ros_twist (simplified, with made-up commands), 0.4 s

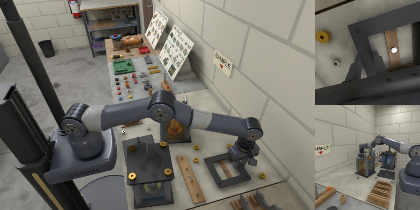R 692 -252 870, 0 0 -100, -100 -1 0, 28. Base. Camera 257 -685 1652, 16 76 -63, 97 -24 -5

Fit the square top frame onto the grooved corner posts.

twist: {linear: {x: -0.002, y: 0.005, z: 0.203}, angular: {x: 0.01, y: 0.00, z: 0.33}}
gripper: {position: 0.000}
cmd_vel: {linear: {x: 0.000, y: 0.000}, angular: {z: 0.000}}
